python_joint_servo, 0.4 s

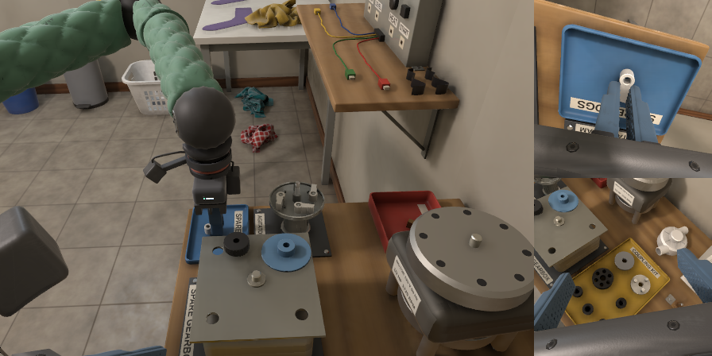R joints 52 30 -13 131 66 -106 173, 663 -169 254, 58 51 -64, 80 -49 34, 110. L joints 99 56 -98 127 -86 87 -107, 610 215 24, 0 0 -100, -4 100 0, 9. Torso joints 466. Camera 701 -277 502, 0 79 -61, 100 -1 -2
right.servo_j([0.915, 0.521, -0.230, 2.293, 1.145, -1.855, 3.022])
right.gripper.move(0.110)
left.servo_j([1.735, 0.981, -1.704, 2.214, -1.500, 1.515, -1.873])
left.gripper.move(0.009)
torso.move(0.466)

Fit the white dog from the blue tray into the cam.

left.servo_j([1.813, 0.977, -1.696, 2.188, -1.425, 1.550, -1.370])
left.gripper.move(0.000)
